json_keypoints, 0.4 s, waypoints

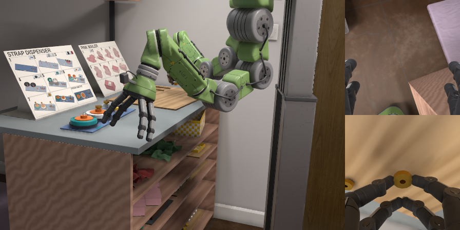R 417 -661 73, 13 -32 -94, 92 39 0, 20, tips 18 -17 146, 18 19 146, -18 4 146, -18 -6 146. L 425 540 133, 30 30 -91, 82 -57 8, 126, tips 18 74 147, 18 -74 147, -18 -74 147, -18 74 147. Base. Camera 182 1621 449, 10 -96 -24, -99 -11 3
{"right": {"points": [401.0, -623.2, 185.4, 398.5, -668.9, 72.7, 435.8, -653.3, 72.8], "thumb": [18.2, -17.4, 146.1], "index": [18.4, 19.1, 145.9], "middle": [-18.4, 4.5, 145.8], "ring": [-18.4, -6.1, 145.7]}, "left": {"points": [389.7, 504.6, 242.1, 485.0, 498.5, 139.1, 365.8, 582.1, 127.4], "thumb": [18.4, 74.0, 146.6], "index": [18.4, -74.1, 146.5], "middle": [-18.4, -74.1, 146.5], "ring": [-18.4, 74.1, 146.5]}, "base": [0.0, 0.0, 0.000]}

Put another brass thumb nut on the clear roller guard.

{"right": {"points": [429.1, -530.3, 189.3, 442.0, -570.5, 76.2, 463.5, -555.2, 76.3], "thumb": [18.2, -2.9, 140.2], "index": [18.4, -1.7, 137.5], "middle": [-18.4, -15.9, 134.4], "ring": [-18.4, 14.3, 134.4]}, "left": {"points": [389.1, 505.0, 242.0, 484.4, 498.1, 138.9, 365.9, 582.9, 127.4]}, "base": [0.1, 0.5, 0.000]}
